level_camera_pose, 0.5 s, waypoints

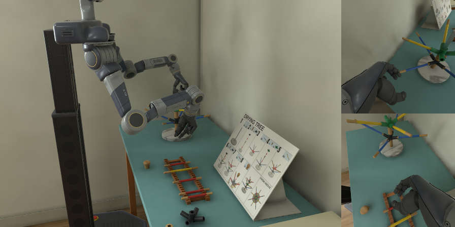R 20 563 1353, -54 82 -16, 41 43 80, 18, tips 15 31 124, 24 64 125, 6 63 126, -10 40 66, -22 39 59. L 42 514 1913, -27 93 -24, -93 -19 33, 43, tips 15 -18 125, 24 -76 125, 6 -76 125, -10 -40 66, -21 -39 60. Base. Camera 718, -1 32 95, 100 3 0
R505641588446582484541543580018t500500500i500500500m500500500r500500500l500500500 L510629728473593476407481533043t500500500i500500500m500500500r500500500l500500500 B500500500

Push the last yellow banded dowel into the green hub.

R507649571473594481503520598017l500500499 L510629728473593476407481533042l500500499
